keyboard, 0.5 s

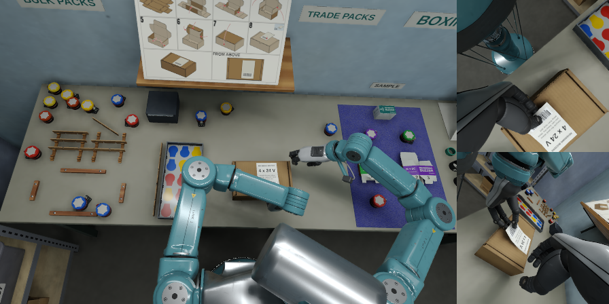R 310 949 379, 3 99 13, -98 1 19, 31, tips 15 24 124, 21 70 125, 4 70 125. L 195 997 303, -7 57 82, 2 -82 57, 0, tips 16 -41 123, 21 -53 125, 4 -52 124. Base. Camera 1095, 5 92 40, 100 -5 0

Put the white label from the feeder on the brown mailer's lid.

R> a45 f4 w1 q2 x1 L> middle 0 -1 1
